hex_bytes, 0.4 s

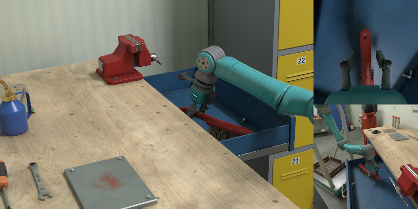R 91 736 1597, -22 95 20, 68 0 74, 57. Camera 781, -2 39 92, 100 5 0

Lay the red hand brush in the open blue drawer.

8307FC6D7800800800674
